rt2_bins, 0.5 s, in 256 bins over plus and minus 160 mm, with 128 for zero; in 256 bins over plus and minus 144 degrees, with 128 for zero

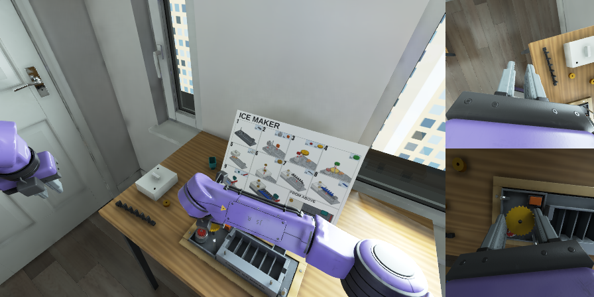R 457 179 79, 32 2 -95, 6 -100 0, 50. L 311 549 231, 23 29 -93, 78 -62 0, 21. Base. Camera 131 30 641, 73 27 -63, 34 -94 0

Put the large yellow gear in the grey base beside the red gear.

0 128 128 121 128 128 128 147 128 128 128 128 128 128 198 128 128 128
